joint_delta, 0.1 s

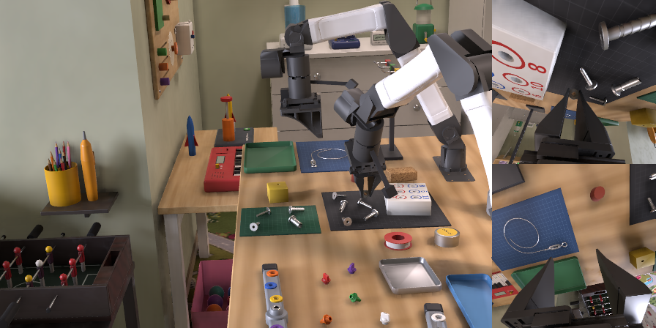R joints 0 27 73 82 89 1, 399 -295 115, -4 2 -100, 1 100 2, 75. L joints 53 24 100 27 74 -22, 301 -76 24, 5 -54 -84, 99 16 -5, 17. Camera 428 1352 580, 9 -94 -32, -100 -8 -5

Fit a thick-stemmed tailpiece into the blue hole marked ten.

L493511447569495559490
